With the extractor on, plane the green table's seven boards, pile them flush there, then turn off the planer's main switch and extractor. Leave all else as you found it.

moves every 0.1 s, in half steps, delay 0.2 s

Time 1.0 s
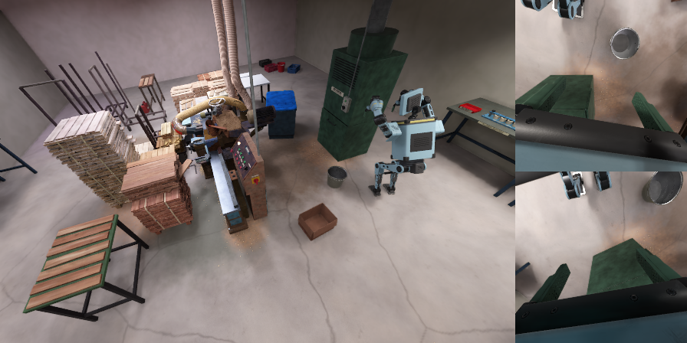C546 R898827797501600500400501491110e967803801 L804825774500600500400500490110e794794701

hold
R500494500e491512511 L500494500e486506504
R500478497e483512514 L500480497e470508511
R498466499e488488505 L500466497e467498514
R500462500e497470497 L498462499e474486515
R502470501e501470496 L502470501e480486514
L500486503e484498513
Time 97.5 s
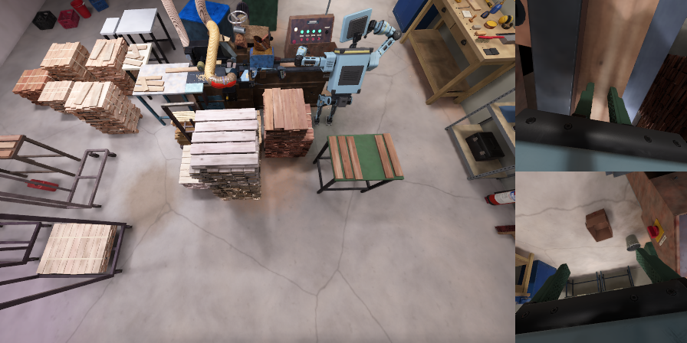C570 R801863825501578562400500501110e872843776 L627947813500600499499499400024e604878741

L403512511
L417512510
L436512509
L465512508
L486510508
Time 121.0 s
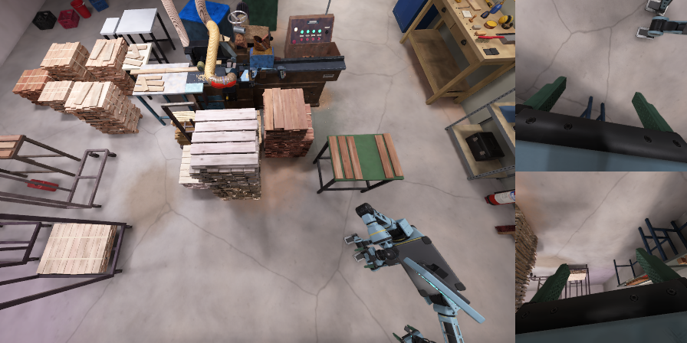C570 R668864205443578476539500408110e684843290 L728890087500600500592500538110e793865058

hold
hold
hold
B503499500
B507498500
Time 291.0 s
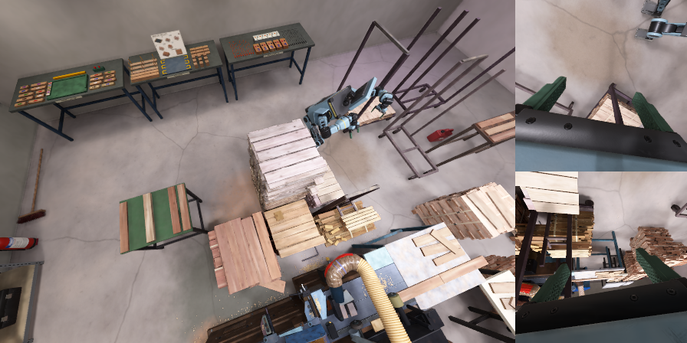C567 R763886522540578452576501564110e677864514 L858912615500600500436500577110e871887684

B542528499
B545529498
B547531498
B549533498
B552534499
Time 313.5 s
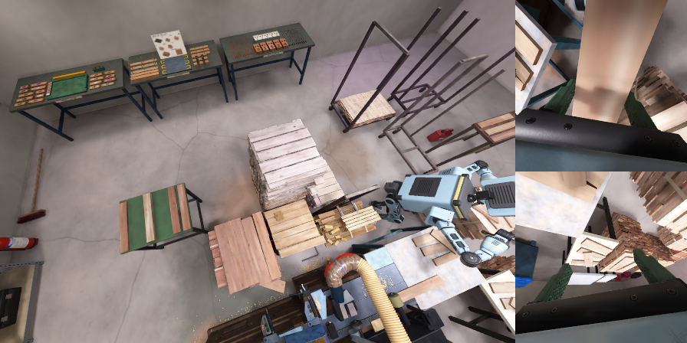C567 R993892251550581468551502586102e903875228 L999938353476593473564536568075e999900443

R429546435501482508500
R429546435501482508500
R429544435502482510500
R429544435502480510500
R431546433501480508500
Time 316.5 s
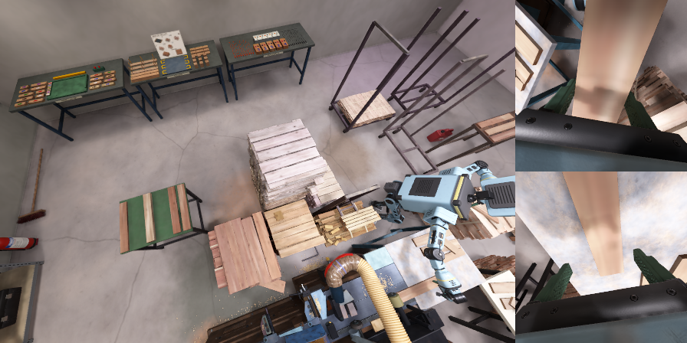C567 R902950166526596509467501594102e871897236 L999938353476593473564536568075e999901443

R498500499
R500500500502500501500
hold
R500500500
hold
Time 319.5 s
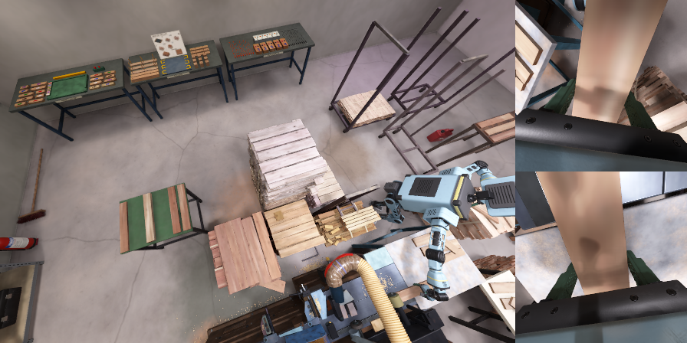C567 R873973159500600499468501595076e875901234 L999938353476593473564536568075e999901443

hold
hold
hold
hold
R522500508
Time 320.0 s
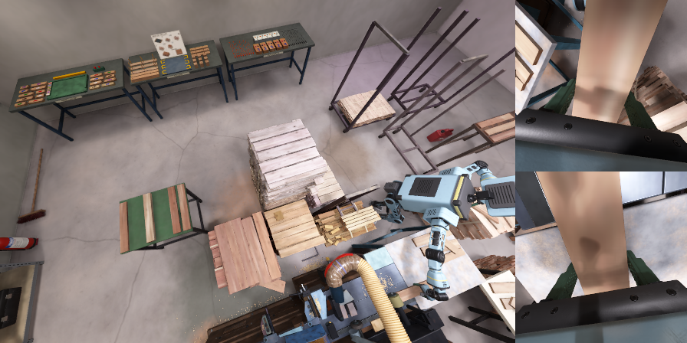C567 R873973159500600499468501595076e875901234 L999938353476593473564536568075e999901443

R547496516
R563492522
R566484521
R560462522
R561436520
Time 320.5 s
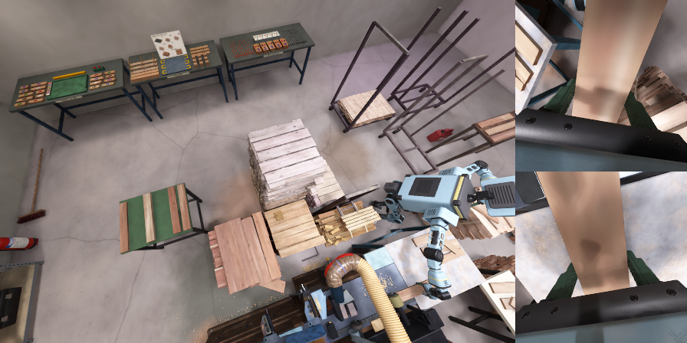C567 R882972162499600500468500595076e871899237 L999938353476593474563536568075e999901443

R562422523
R566420524501500498500
R572426529501506498500
R578438537500512500500
R585456545500516500500
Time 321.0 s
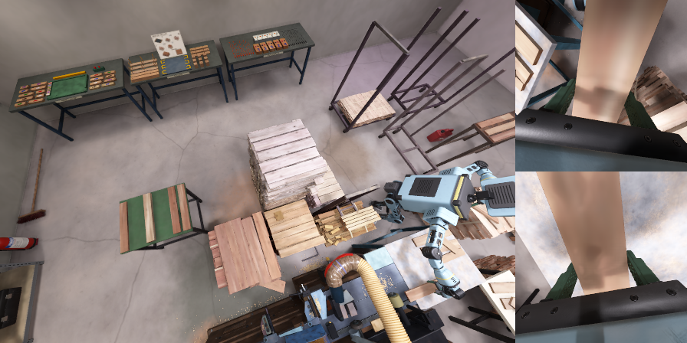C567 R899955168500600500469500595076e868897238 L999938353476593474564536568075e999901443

R588470551501520498500
R590480555501524498500
R588486556500526500500
R590488558500526500500
R591488556501528498500
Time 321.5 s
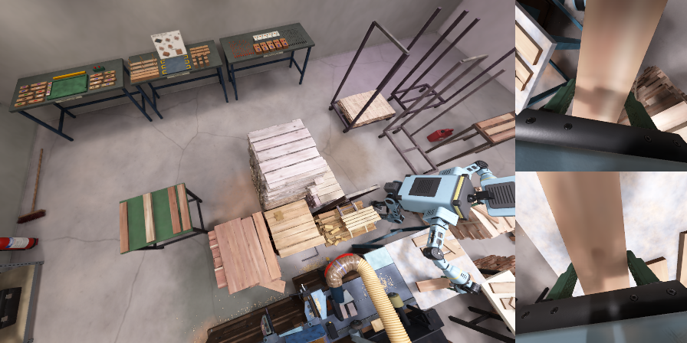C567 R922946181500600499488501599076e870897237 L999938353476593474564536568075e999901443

R591486556501528498500
R588488556500526500500e542492478 Le501500498
R588488556500526500500
R591486556500526500500
R587488561503526500500
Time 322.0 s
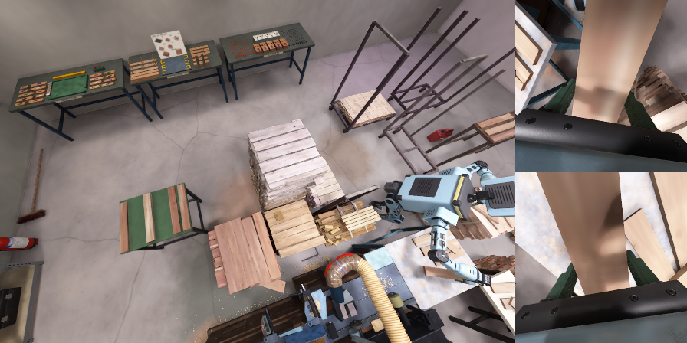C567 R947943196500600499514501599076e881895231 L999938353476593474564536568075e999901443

R584488565504524498500
R576488575505522497500
R568490584507520495500e542490488
R556492592510518495500e531488492
R545492598512514495500
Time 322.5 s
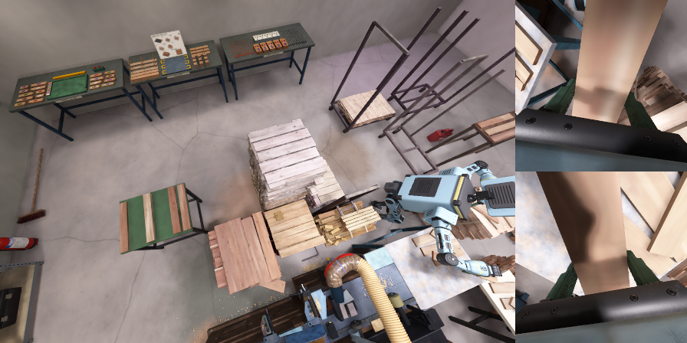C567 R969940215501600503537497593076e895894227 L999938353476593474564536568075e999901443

R533496604515510492500
R525496607516508490500
R516496611519504490500
R512496610519502490500
R511498608519504490500e501498498
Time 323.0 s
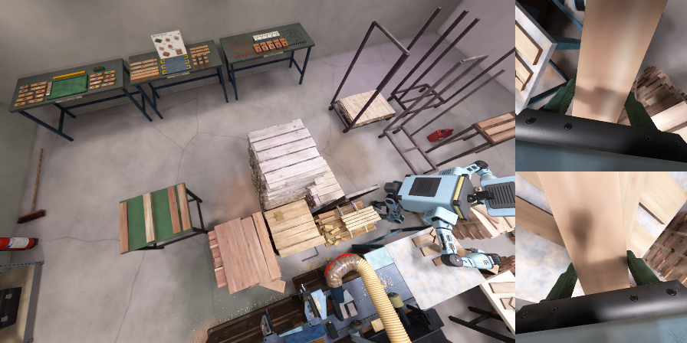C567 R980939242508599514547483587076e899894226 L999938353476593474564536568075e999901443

R510498606519504490500e511496499
R509496589518502491500
R505496565512500495500
R503496534507500495500
hold
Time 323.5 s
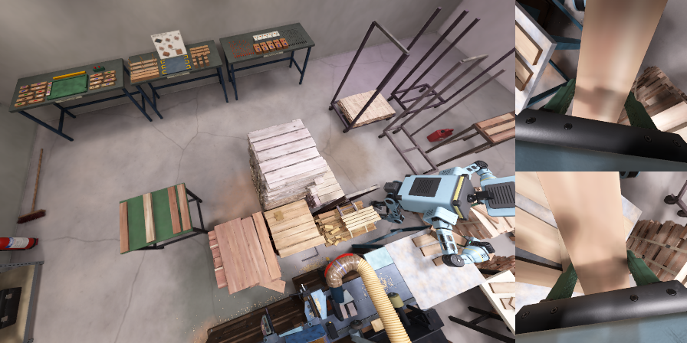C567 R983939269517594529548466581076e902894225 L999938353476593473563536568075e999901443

hold
hold
hold
hold
hold
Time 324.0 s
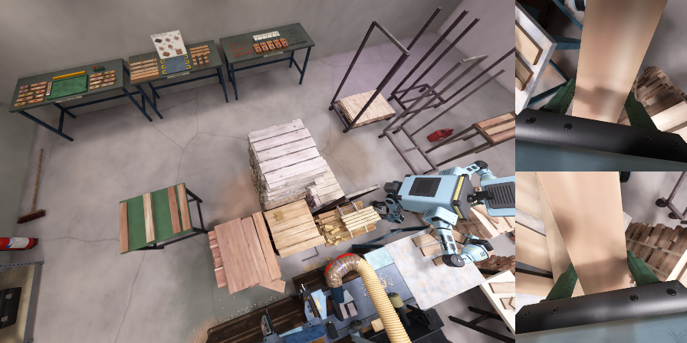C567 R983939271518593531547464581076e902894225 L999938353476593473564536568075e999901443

hold
hold
hold
B498502500
B496505500
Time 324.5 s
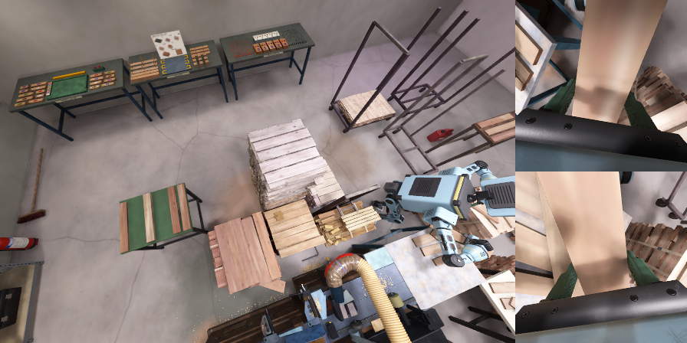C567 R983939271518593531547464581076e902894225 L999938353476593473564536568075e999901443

B493508499
B491510499
B489512499
B488514500
B486517499
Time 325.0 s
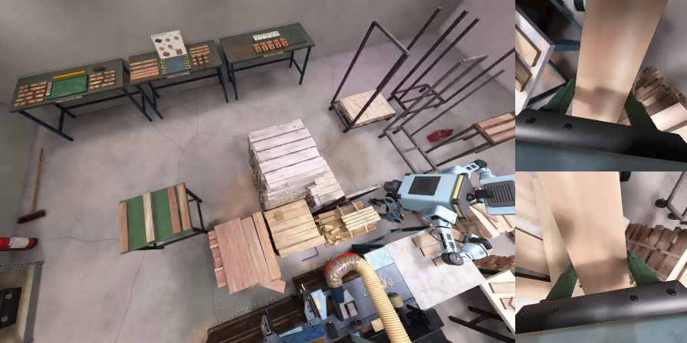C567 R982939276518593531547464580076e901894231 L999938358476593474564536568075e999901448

B483519499
B481521499
B480523499
B478526499
B476528499
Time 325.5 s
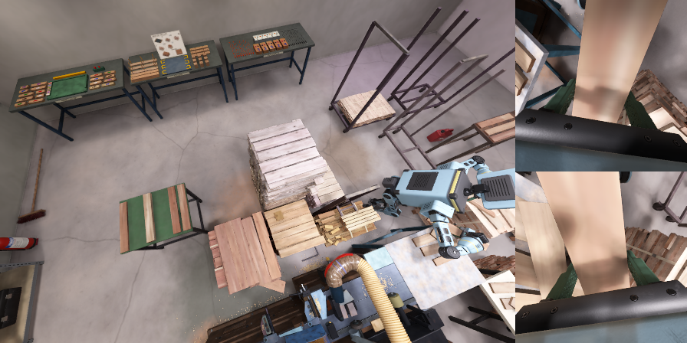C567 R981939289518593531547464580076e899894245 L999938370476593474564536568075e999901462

B475529499
B473530498
B472532498
B471534498
B470536498
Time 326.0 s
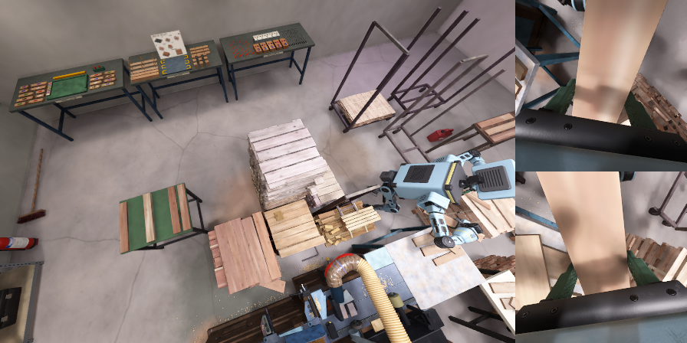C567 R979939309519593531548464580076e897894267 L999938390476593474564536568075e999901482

B468537498
B467537499
B466538499
B466539498
B466540498
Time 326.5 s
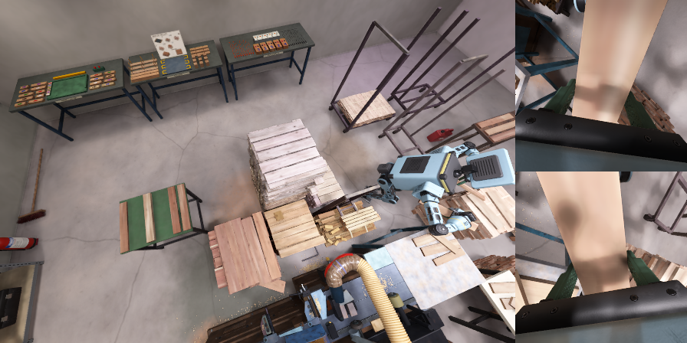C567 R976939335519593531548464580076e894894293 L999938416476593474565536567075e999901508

B465540498
B465541498
B465541498
B465541498
B464540498
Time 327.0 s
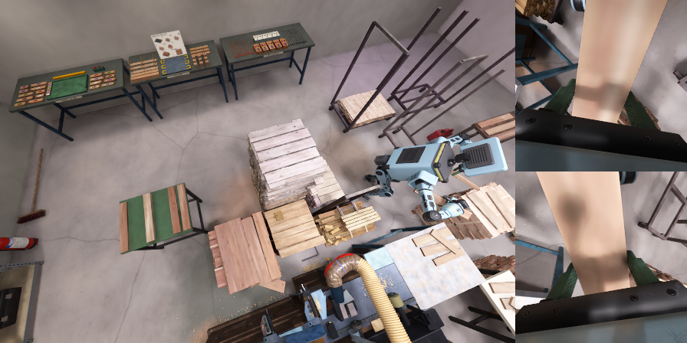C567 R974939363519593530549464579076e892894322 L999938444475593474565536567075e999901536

B465540498
B466539498
B466539498
B467538498
B468537498
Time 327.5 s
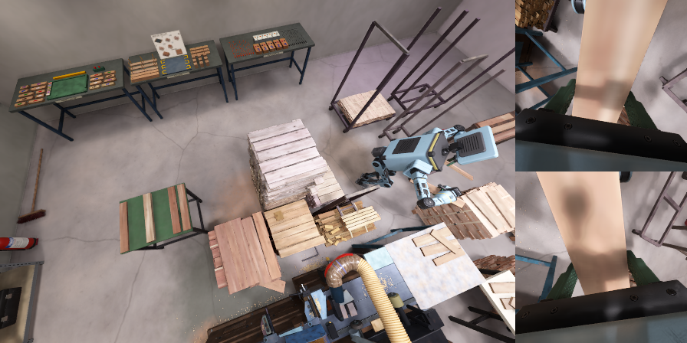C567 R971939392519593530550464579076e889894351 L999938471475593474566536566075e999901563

B469536498
B469535498
B470534498
B472533499
B473531499
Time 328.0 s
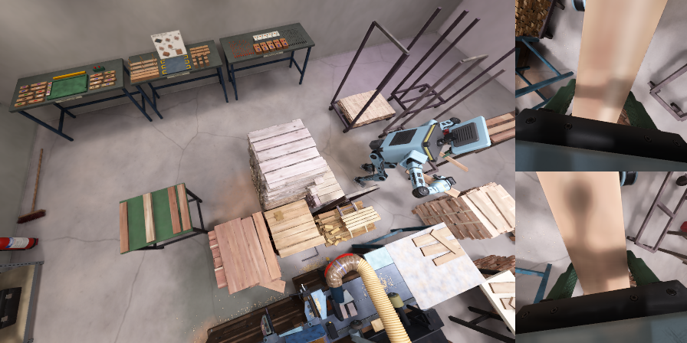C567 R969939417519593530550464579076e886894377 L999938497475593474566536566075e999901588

B475529499
B477527498
B478525499
B480523499
B482521499
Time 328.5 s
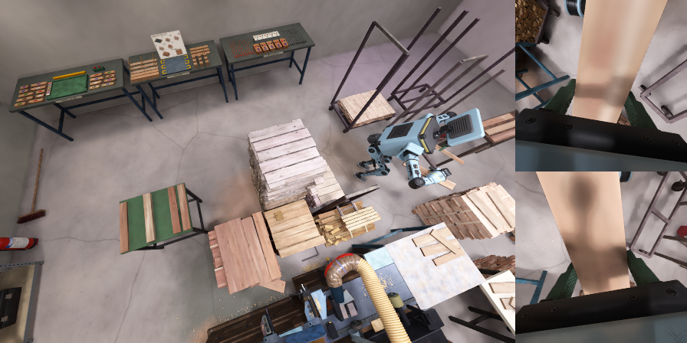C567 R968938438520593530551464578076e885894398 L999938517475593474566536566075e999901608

B484519499
B485516499
B487514499
B489512499
B492510500
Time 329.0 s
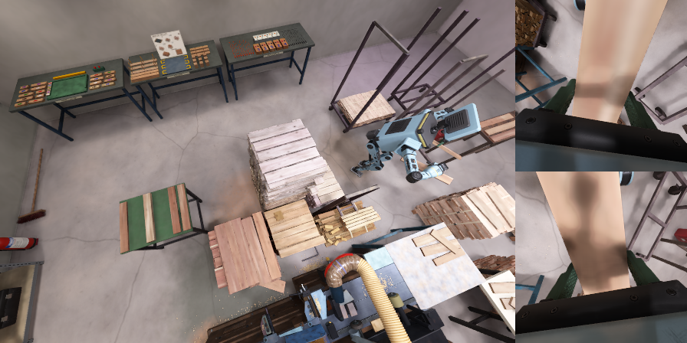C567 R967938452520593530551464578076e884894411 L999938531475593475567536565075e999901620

B494507500
B496504500
hold
hold
hold
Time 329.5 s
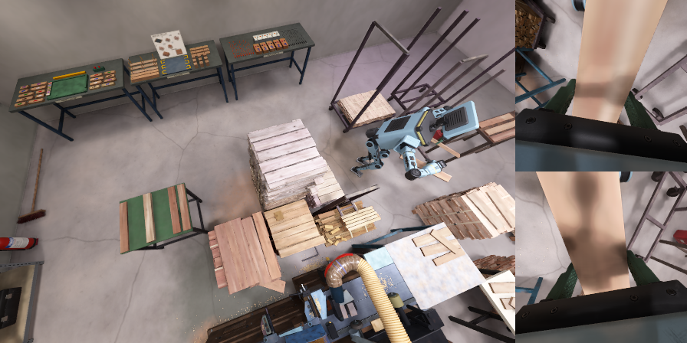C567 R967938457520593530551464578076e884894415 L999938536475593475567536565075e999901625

hold
hold
hold
hold
hold
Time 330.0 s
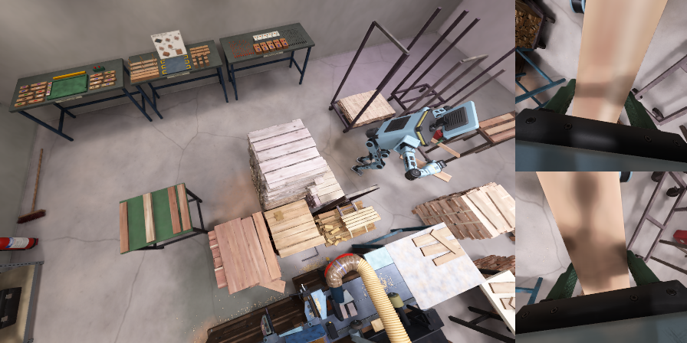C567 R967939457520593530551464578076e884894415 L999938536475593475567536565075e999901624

hold
hold
B498499499
B495498497
B492496494
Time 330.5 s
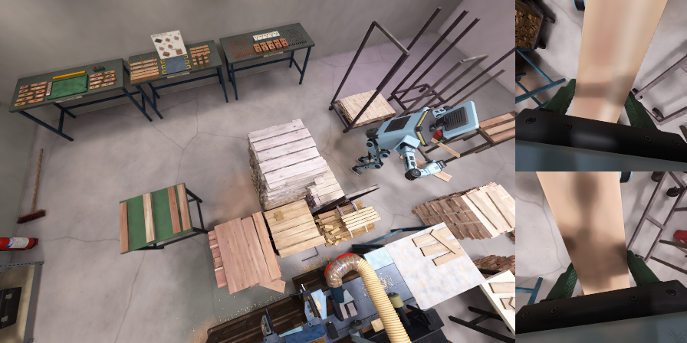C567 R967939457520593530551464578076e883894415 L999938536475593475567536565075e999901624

B488494492
B485493490
B481492488
B478491486
B475489484
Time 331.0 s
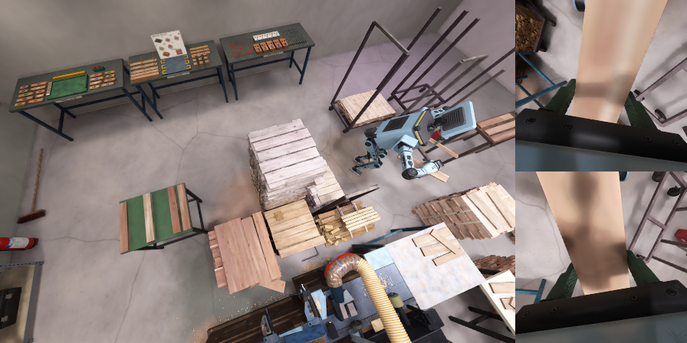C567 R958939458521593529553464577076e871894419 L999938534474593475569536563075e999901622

B472488482
B469486480
B466485478
B462484475
B459483473
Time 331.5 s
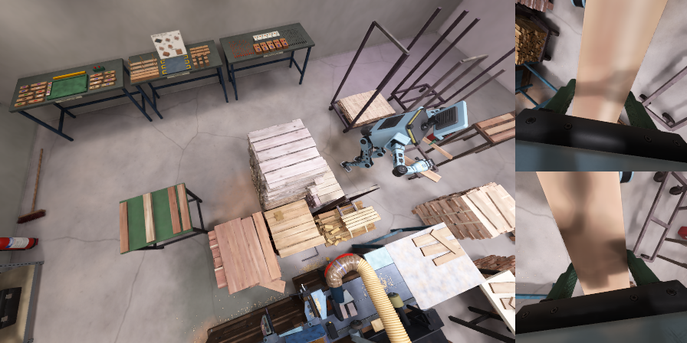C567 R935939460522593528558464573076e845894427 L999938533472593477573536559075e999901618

B457482472
B455481471
B452479469
B449478467
B446478466
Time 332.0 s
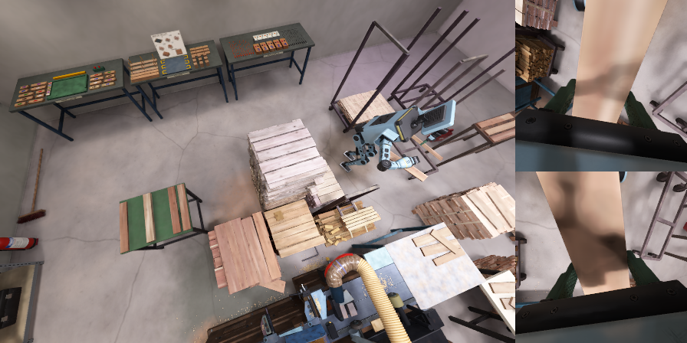C567 R901939467525593526565464567076e807894445 L979938532470593480578536551075e999901613

B444477464
B443476463
B441475462
B439475461
B437474459
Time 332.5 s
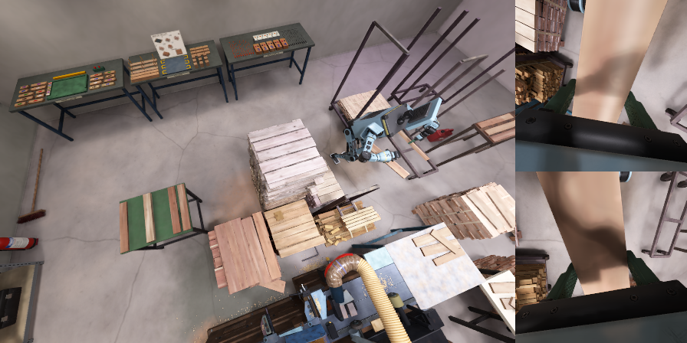C567 R858939481528593522574464557076e761894472 L944938535468593484584536540075e996901610

B435474458
B433473457
B433473457
B432472456
B431472456
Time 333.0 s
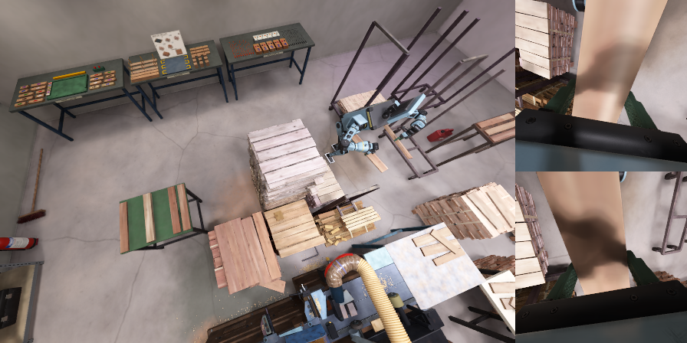C567 R812939505532593517582464545076e714894512 L905938545466593490590536526075e968901610

B430471455
B430471455
B429471454
B429472454
B428471454
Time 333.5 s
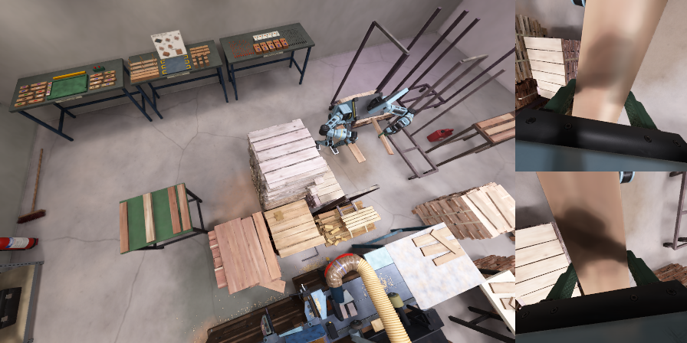C567 R766939538534593512588464531076e670894561 L864938562465593496593536511075e937901616

B428471454
B429471455
B430471455
B430472455
B431472455
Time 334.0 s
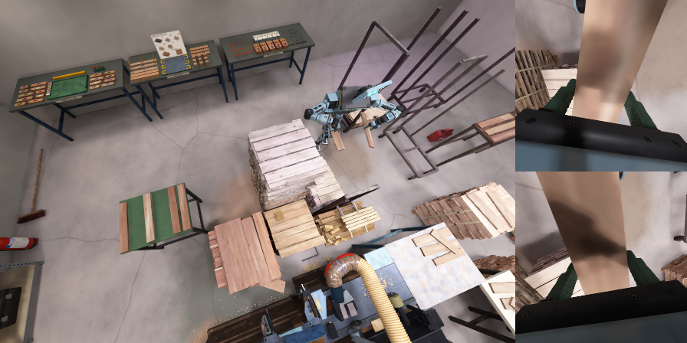C567 R726939580536593506592464515076e636894619 L827938586464593502593536495075e908901627

B432472456
B433473457
B434473458
B435473458
B437474459
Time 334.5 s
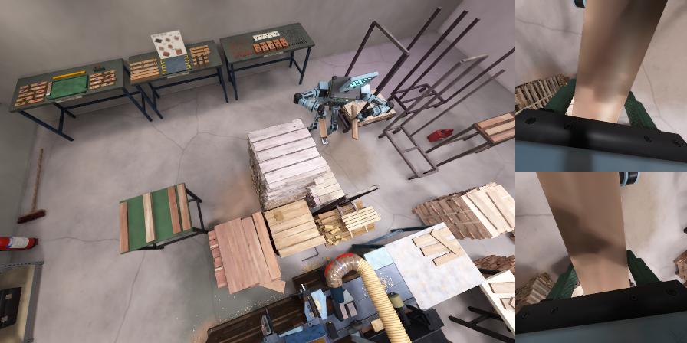C567 R694939626536593500593464499076e612894679 L795938615465593508591536479075e882901642

B439475460
B441476462
B443476464
B445477465
B447478466
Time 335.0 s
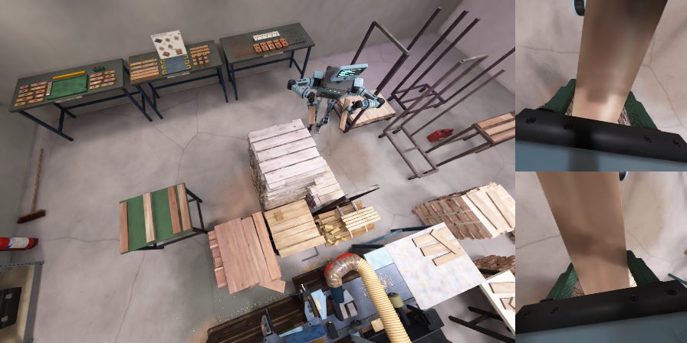C567 R673939671536593494592464486076e600894735 L771938645467593513587536466075e861901658

B449479467
B452480469
B455481471
B457482472
B460483474
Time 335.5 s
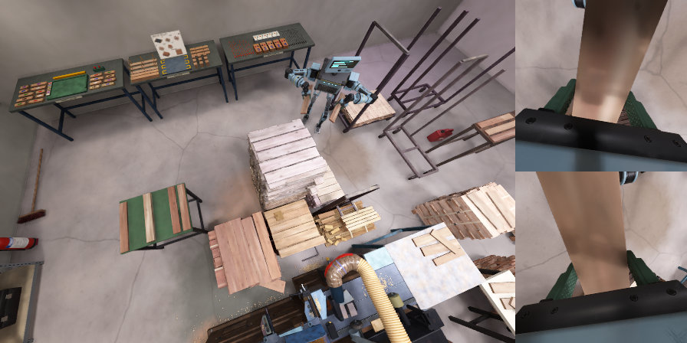C567 R661938711534593490590464474076e596894782 L755938673468593517582536455075e846901675

B463484476
B466485478
B469486480
B473488482
B476489484
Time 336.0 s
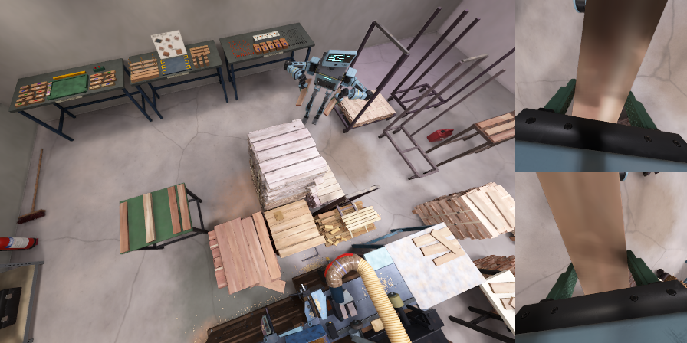C567 R655938741533593487587464466076e597894817 L745938695470593520578536448075e836901687

B478491486
B481492488
B485493490
B489495493
B492497495
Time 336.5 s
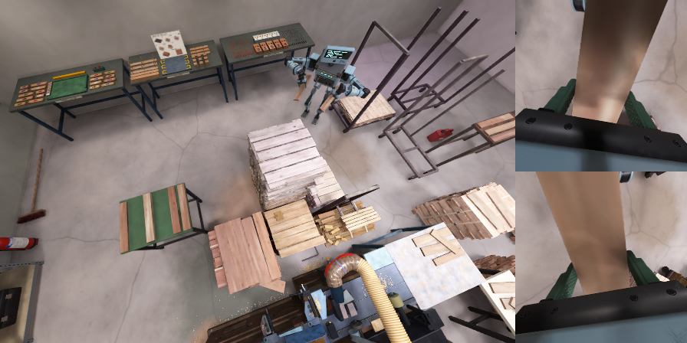C567 R652938760533593485585464461076e598894836 L740938708471593521575536444075e831901695

B495498497
hold
hold
hold
hold
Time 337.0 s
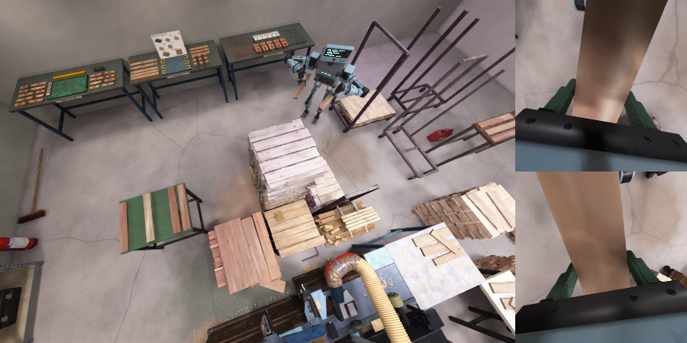C567 R652938764532593484584464460076e599894840 L739938712471593522574536443075e830901697

hold
hold
hold
hold
hold
